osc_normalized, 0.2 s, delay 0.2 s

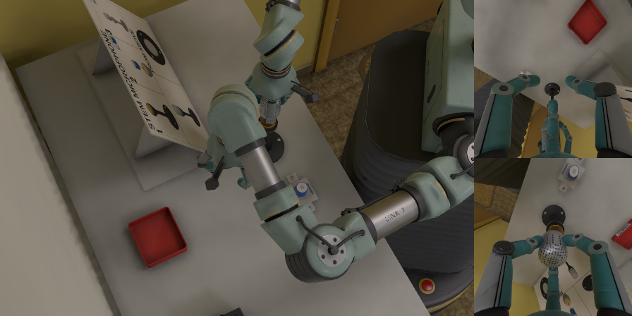R 428 77 200, 1 2 -100, 83 56 2, 35, tips 0 -26 145, 23 12 146, -22 14 145. L 484 265 268, 0 0 -100, 97 24 0, 48, tips 0 32 147, 28 -16 147, -28 -16 147. Base. Camera 403 880 1687, 5 -41 -91, -99 -14 1

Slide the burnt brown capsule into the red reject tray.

[-0.007, -0.167, -0.075, 0.201, -0.060, -0.059, 0.71, 0.000, 0.000, 0.000, 0.000, 0.000, 0.000, 0.000, 0.000, 0.000, -0.084, -0.269, -0.086, 0.000, 0.000, 0.000, 0.73, 0.000, 0.000, 0.003, 0.002, 0.000, 0.003, -0.002, 0.001, 0.003, 0.000, 0.000, 0.000]
